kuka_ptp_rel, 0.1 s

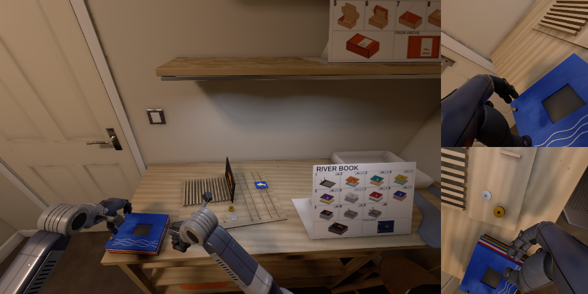R joints -23 21 -23 97 12 -84 161, 436 141 95, 42 83 -35, -2 -38 -92, 17, tips 15 31 124, 23 63 125, 7 63 125, -10 40 66, -21 39 60. L joints 79 46 -78 106 40 -73 4, 482 327 103, 2 10 -99, -99 16 0, 63, tips 15 -8 124, 23 -86 125, 6 -86 125, -10 -40 66, -21 -39 59. Torso joints 606. Base. Camera 121 -8 665, 82 -9 -57, -11 -99 0

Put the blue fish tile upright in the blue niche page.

R: PTP_REL {A1 1.18, A2 0.58, A3 0.17, A4 0.63, A5 0.69, A6 -1.75, A7 -2.81}
R: GRIP(19.4)
R: SET_thumb({thumb_x 0.0, thumb_y -4.4, thumb_z 0.0})
R: SET_index({index_x 0.0, index_y 4.5, index_z 0.0})
R: SET_middle({middle_x -0.7, middle_y 4.3, middle_z -0.4})
L: PTP_REL {A1 0.32, A2 0.39, A3 0.17, A4 -0.60, A5 1.38, A6 0.50, A7 -1.66}
L: GRIP(63.1)
